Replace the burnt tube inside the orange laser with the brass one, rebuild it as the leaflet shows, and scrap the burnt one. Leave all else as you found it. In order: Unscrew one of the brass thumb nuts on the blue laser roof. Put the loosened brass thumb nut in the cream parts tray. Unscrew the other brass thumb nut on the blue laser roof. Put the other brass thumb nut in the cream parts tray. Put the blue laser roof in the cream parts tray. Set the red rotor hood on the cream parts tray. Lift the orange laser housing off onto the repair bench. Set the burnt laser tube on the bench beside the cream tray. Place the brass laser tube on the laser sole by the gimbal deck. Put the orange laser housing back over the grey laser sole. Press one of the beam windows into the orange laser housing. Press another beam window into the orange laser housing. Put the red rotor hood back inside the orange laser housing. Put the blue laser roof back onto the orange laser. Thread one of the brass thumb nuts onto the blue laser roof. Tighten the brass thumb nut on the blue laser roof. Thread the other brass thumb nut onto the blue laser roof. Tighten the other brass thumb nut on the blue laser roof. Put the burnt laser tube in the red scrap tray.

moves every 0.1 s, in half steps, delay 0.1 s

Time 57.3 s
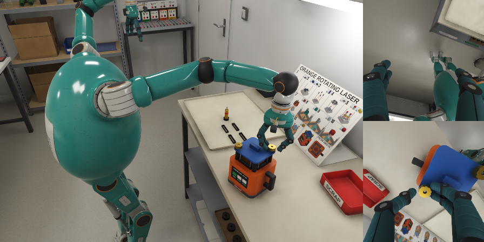C534 R571651427500600500415500553028t500477646i512522646m488522647e517601476 L435599591500600500551500414126t500575645i512426647m488426647e370571613

R498500499500612500500
R500500500500612500500
R500500500500610500500
R498500499500610500500
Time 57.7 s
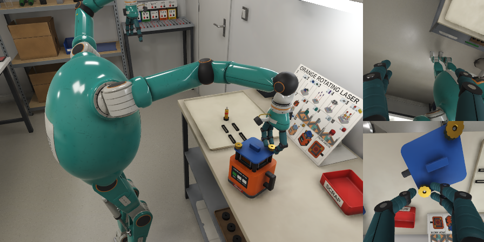C534 R571651427500600500481500598028t500477646i512522646m488522647e517602476 L435599591500600500551500414126t500575645i512426647m488426647e370571613

R498500499500612500500
R498500501500612500500
R498500501498612499500e497496503
R499500502498612499500
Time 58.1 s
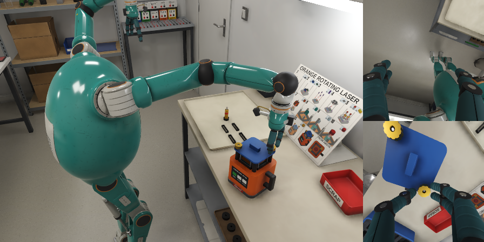C534 R571651427500600501559500580028t500477646i512522646m488522647e517603476 L435599591500600500551500414126t500575645i512426647m488426647e370571613

R499500502501612498500t500505500i500496500m500495500
R499502502501612498500t500506500i500495500m500494500
R500500500500604500500t500506500
R500500500500566500500t500501500i500499500m500499500
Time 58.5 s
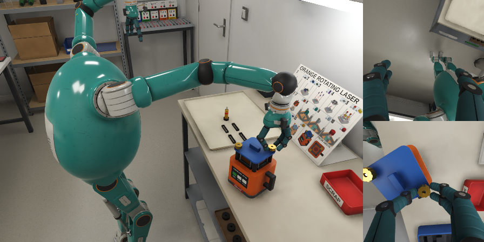C534 R570651427500600500599500510022t500480646i512519646m488519647e517603477 L435599591500600500551500414126t500575645i512426647m488426647e370571613

R502500501500516500500t500505498i500499499m500498499
R502500501500458500500t500509496i500496498m500495498
R500500500500412500500t500512495i500493497m500493497
R501500498500392500500
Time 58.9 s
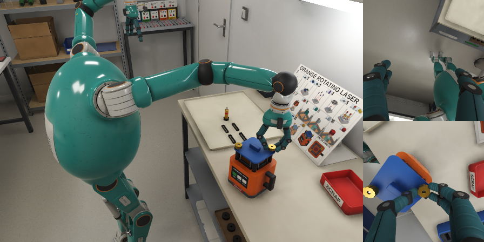C534 R570651427500600500600500495019t500481646i512518646m488517646e517603477 L435599591500600500551500414126t500575645i512426647m488426647e370571613

R502500499500388500500t500511496i500492498m500493498
R502498499500388500500
R502498501500388500500
R502500501499388502500
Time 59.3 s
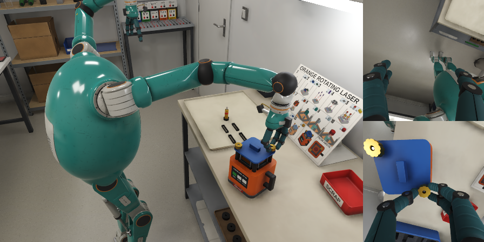C534 R571651427500600500573499569017t500482645i512517646m488516646e517602477 L435599591500600500551500414126t500575645i512426647m488426647e370571613

R502500499499388502500
R502498499500388500500
R502498501500388500500
R502500501500388500500
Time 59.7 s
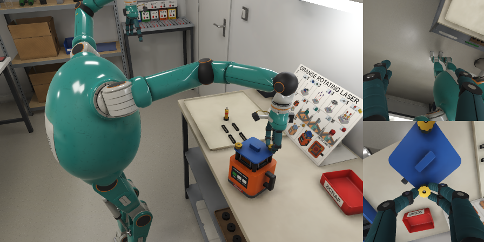C534 R571651427500600500499500600017t500482645i512517646m488516646e517602476 L435599591500600500551500414126t500575645i512426647m488426647e370571613

R502500501500388500500
R502500501500388500500
R502500501500388500500
R502500501500388500500
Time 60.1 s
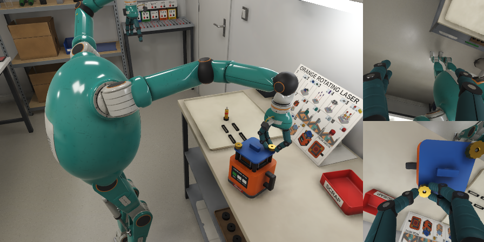C534 R571651427500600501425500566017t500483645i512518646m488516646e517601476 L435599591500600500551500414126t500575645i512426647m488426647e370571613

R502500501500388500500
R500500500498388499500
R500500500498388499500
R500500500500388500500
